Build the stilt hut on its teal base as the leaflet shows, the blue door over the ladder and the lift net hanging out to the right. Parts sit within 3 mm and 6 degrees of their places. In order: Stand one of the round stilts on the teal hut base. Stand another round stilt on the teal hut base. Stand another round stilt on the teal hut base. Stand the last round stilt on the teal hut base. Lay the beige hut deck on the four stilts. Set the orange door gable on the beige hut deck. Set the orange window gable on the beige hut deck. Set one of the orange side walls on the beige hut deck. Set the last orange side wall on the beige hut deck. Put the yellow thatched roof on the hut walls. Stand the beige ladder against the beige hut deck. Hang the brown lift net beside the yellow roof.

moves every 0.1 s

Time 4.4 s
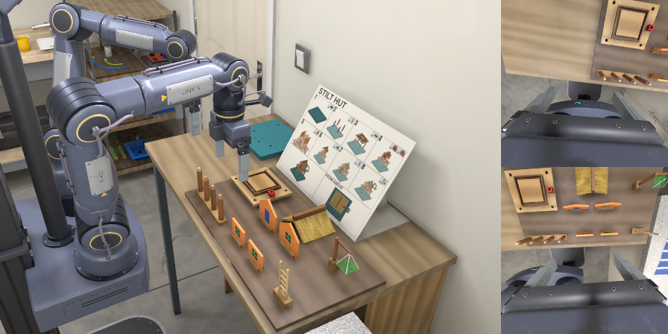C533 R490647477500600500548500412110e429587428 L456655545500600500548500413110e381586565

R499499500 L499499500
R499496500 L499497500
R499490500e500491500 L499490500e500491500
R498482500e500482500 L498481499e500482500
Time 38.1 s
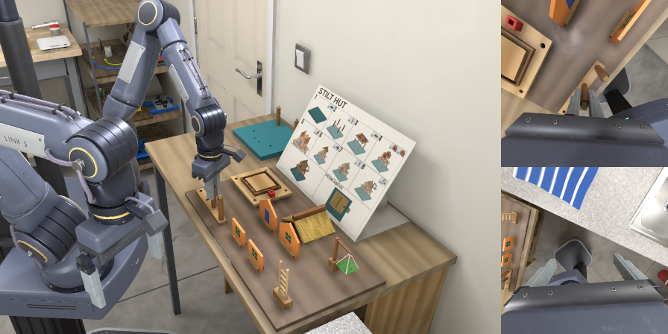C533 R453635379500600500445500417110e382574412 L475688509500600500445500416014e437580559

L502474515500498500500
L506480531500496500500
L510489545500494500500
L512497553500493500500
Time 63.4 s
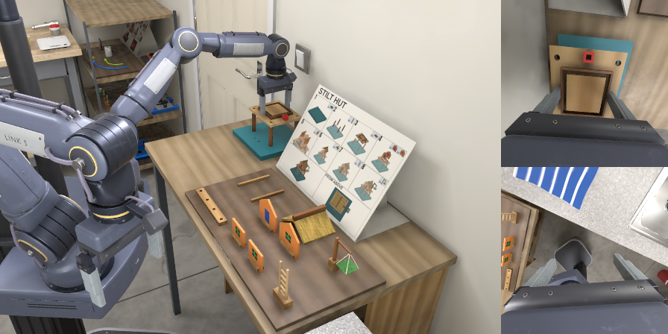C533 R453635379500600500445500417110e382574412 L524680620501600501411501454088e452610588

L499505500
L498506500
L498505500
L498503500
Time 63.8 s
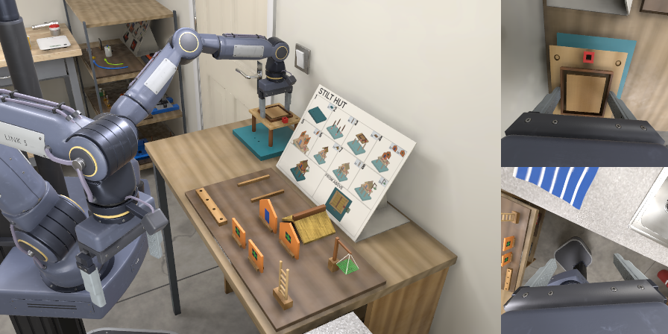C533 R453635379500600500445500417110e382574412 L523682620501600501411501454088e452611589

hold
hold
hold
L499499500500500500515
hold
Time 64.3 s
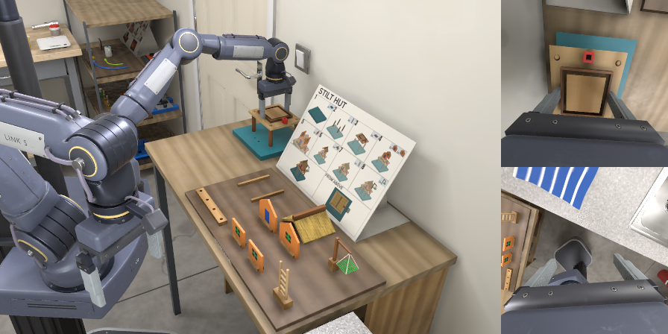C533 R453635379500600500445500417110e382574412 L523683620501600500411501454088e452611589

hold
hold
hold
hold
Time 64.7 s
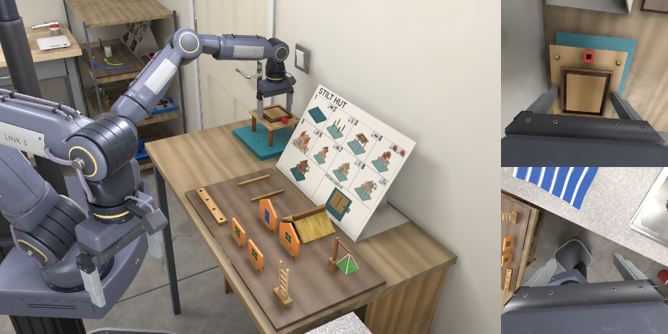C533 R453635379500600500445500417110e382574412 L523683620500600500411501454103e452611589

hold
hold
L499488499500500500460
L498478496500500500460
L495473482500500500460
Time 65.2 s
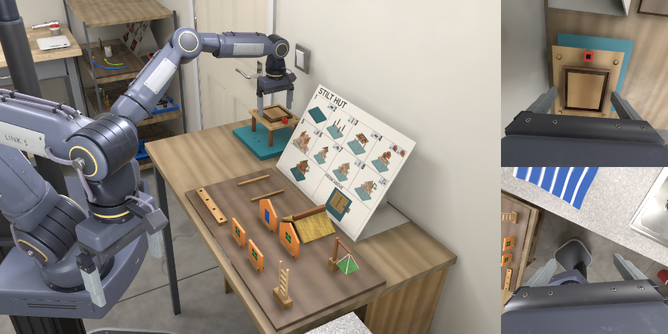C533 R453635379500600500445500417110e382574412 L523677619501600500411501454103e450607587

L492476467
L490485455e481474489
L489496449500500500460
L489502447499500500460
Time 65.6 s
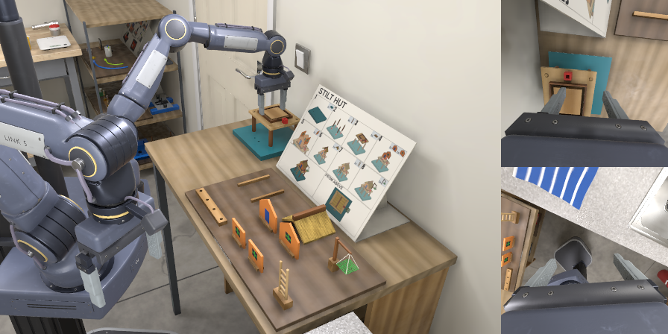C533 R453635379500600500445500417110e382574412 L519673603501600501411501454064e445598583

L489503445499500500468
L490503446
L491502446500501500500
L492502447
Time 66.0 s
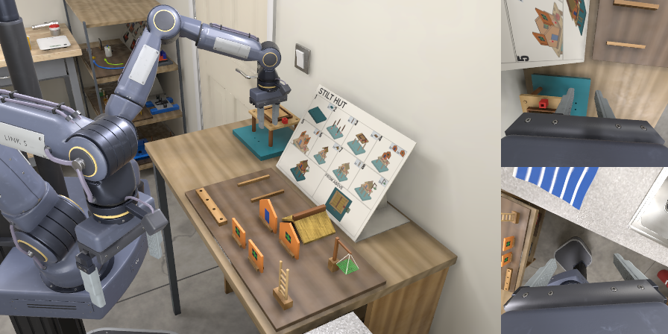C533 R453635379500600500445500417110e382574412 L515674579501600501411501454033e440591577

L493503447
L494503447
L495503446
L495503447
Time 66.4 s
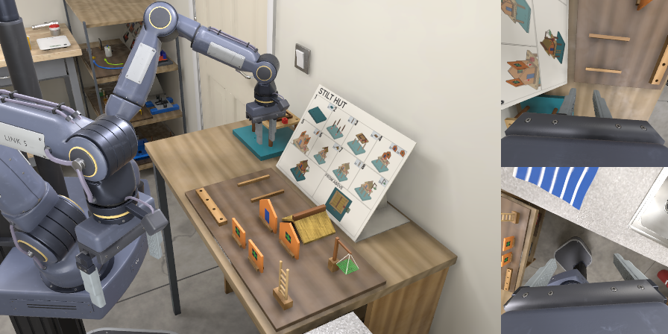C533 R453635379500600500445500417110e382574412 L513676553501600501411501454032e442588570

L496503447
L497503445e515503489
L498503446
L499504447
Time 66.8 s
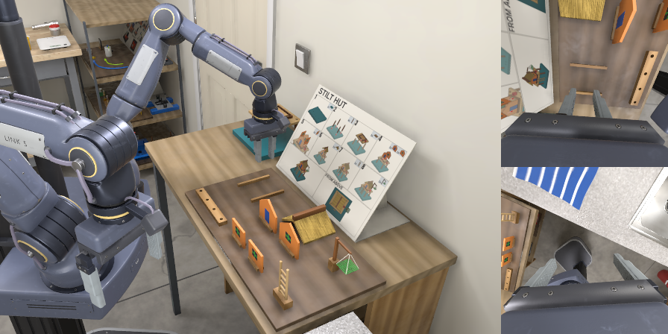C533 R453635379500600500445500417110e382574412 L512677533501600501411501454032e447589566

L500504447499501500500
L500503446
L501503447
L501503451
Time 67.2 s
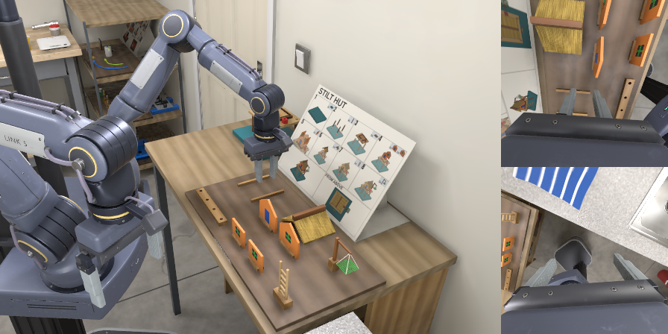C533 R453635379500600500445500417110e382574412 L512679510500600500411500455032e456591557

L502503459
L501502469
L501501481
L500499491
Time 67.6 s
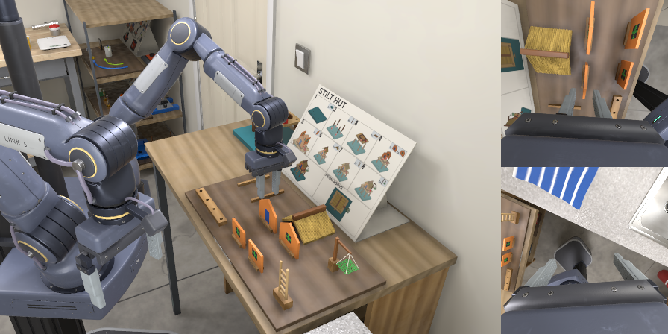C533 R453635379500600500445500417110e382574412 L513680496500600500411500455032e462593549

hold
hold
L499500501
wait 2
L499500502
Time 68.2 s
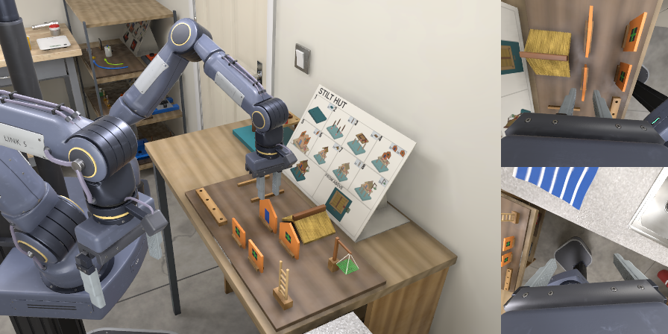C533 R453635379500600500445500417110e382574412 L513680495500600500411500455032e462593548

hold
L499500502
hold
hold
hold
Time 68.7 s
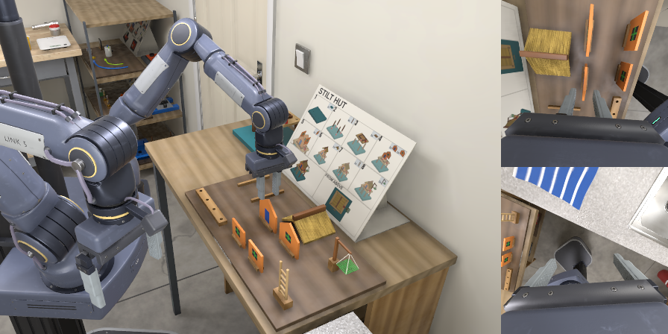C533 R453635379500600500445500417110e382574412 L513681496500600500411500455032e462593549

L499510500
L499522501
L499529501
L499528501
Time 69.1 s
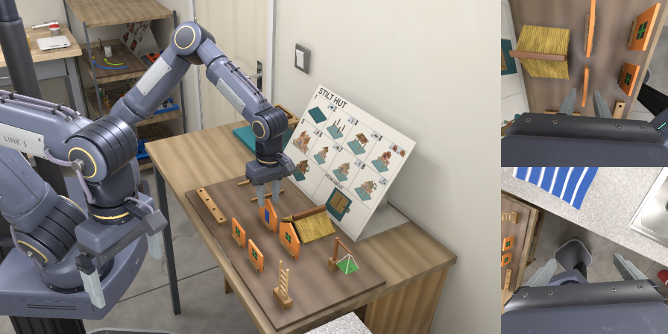C533 R453635379500600500445500417110e382574412 L513690496500600500411500455032e466597547

L498522500e510510500
L499515501
L499507501
hold
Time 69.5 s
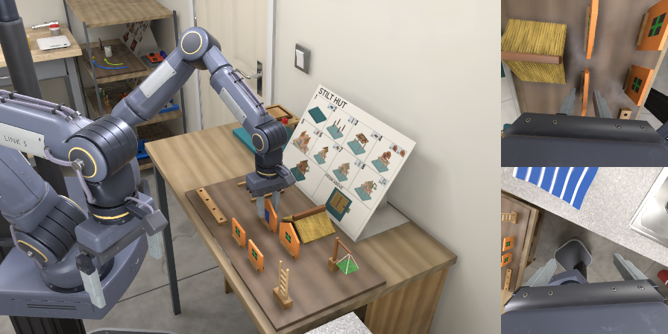C533 R453635379500600500445500417110e382574412 L513696496500600500411500455032e468599548

hold
L499499500500500500468
hold
hold
hold
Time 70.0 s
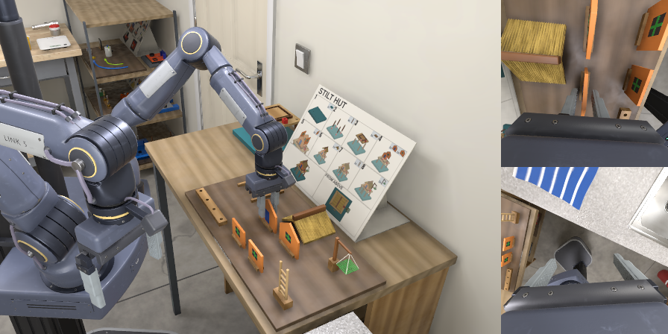C533 R453635379500600500445500417110e382574412 L513696496500600500411500455012e468599548

hold
hold
hold
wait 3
L499491501
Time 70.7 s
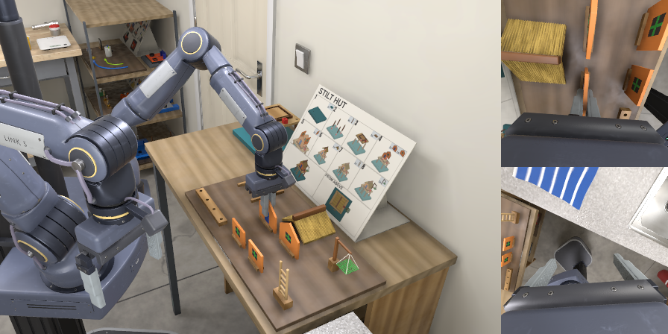C533 R453635379500600500445500417110e382574412 L513696496500600500411500455005e468599548

L499482503
L499477511
L499479523
L499482538
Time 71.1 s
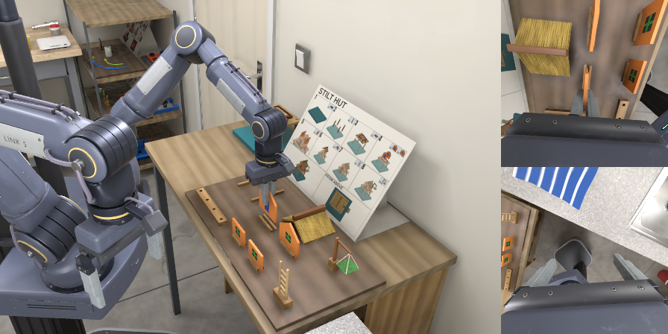C533 R453635379500600500445500417110e382574412 L513688500501600500411501455005e463595551

L500485549
L500487554
L499489555
L499489555
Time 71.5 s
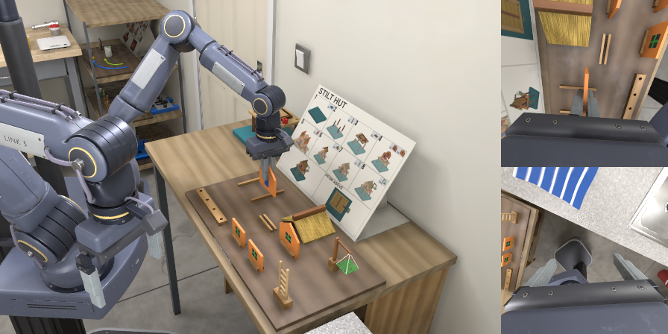C533 R453635379500600500445500417110e382574412 L513682522500600500411500455005e454591562

L500489554
L500489554
L500489554
L499489553
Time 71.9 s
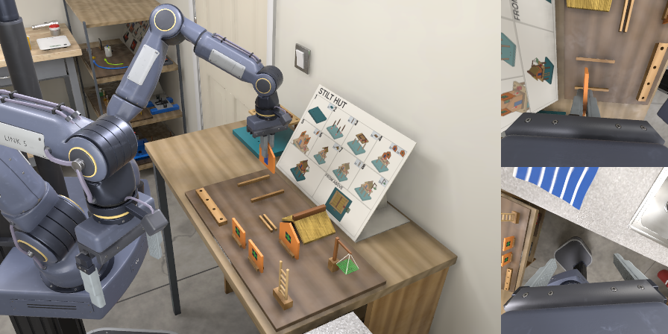C533 R453635379500600500445500417110e382574412 L514678545500600500411500455005e445589570

L500489554e486501515
L500489554501499500500
L500489555
L499489554
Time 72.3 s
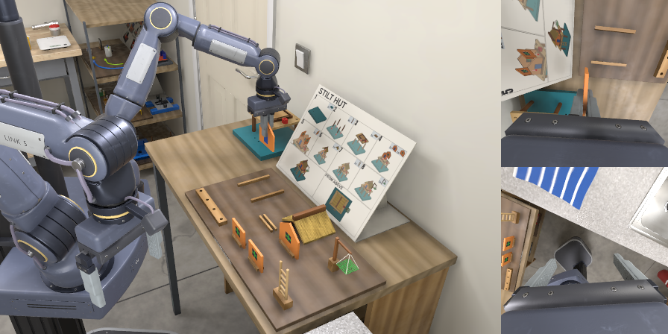C533 R453635379500600500445500417110e382574412 L514673568500600500411500455005e440589575

L499489553500500500500
L499489554
L500490555
L500490553
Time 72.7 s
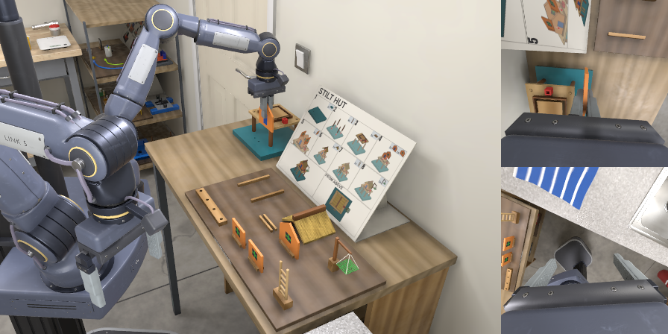C533 R453635379500600500445500417110e382574412 L515669592500600500411500455005e439592580

L499491552
L499495547
L499500541
L499506528
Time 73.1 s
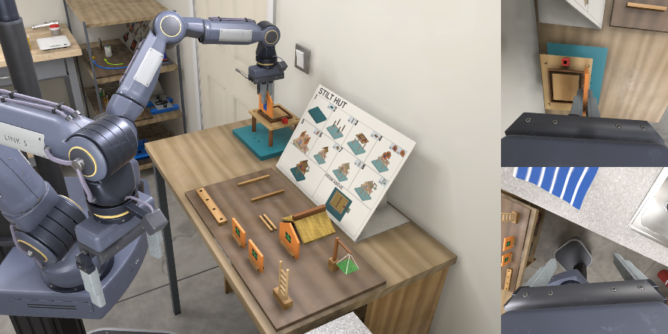C533 R453635379500600500445500417110e382574412 L515667612500600500411500455005e442598585

L499509514
L500506504
hold
hold
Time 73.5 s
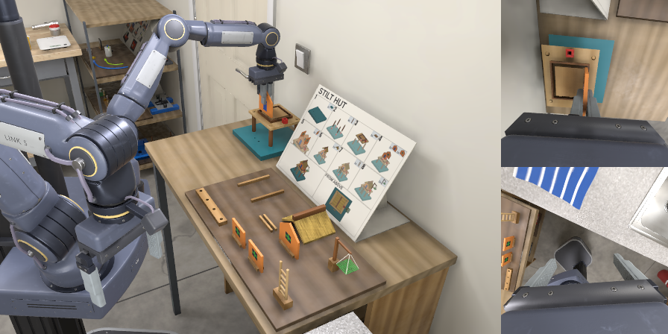C533 R453635379500600500445500417110e382574412 L515670616500600500411500455005e443600586

hold
hold
hold
L499498498
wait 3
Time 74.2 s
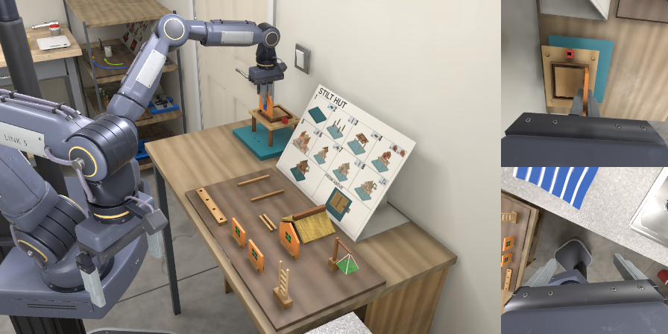C533 R453635379500600500445500417110e382574412 L515669616500600500411500455005e443600586

L499502500
L499505500
L499505500
L499504499500499500500
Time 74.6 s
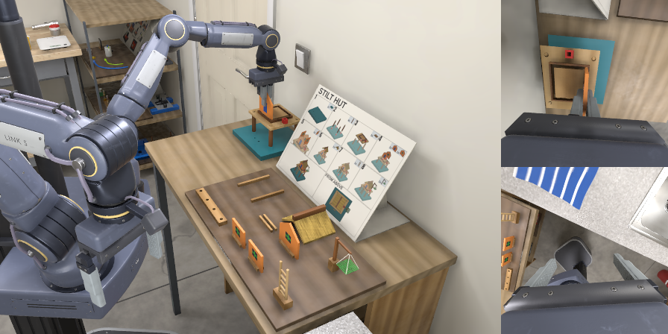C533 R453635379500600500445500417110e382574412 L515671616500600500411500454005e443600586

L499504500
L498505500
L498504500
L499503500
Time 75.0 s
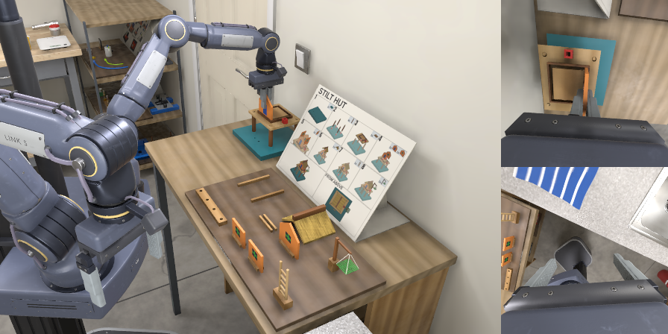C533 R453635379500600500445500417110e382574412 L515673616500600500411500454005e443601587

hold
hold
hold
L499500500500500500517
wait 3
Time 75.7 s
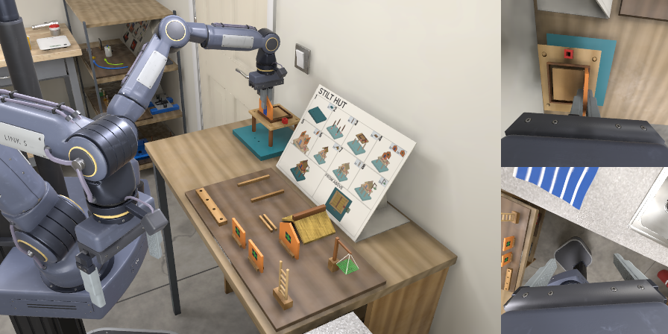C533 R453635379500600500445500417110e382574412 L515674616500600500411500454005e444601587

hold
L499499499
hold
hold
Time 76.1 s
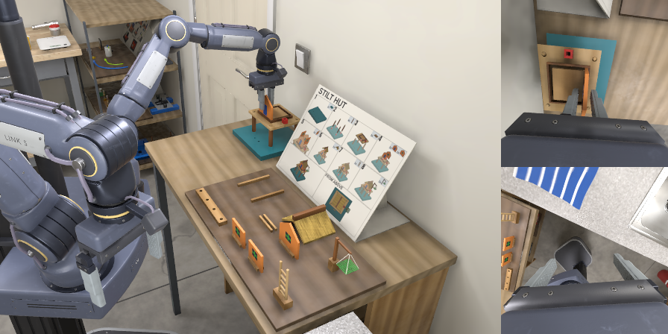C533 R453635379500600500445500417110e382574412 L515674616500600500411500454022e444601587

hold
L499488500
L499476499500500500540
L499467499500500500540e497496498
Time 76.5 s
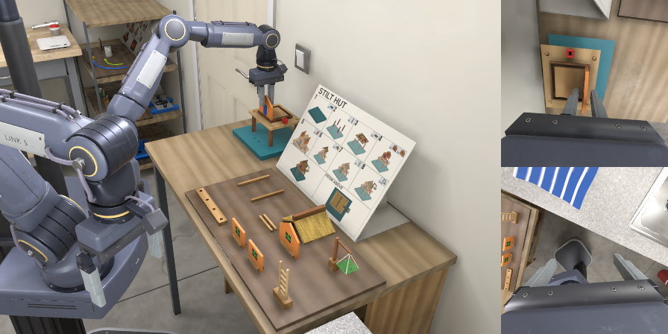C533 R453635379500600500445500417110e382574412 L515669616500600500411500454022e443600586

L499467495500499499540
L501479479499493498540
L503496459499488497540
L504504448499485496540
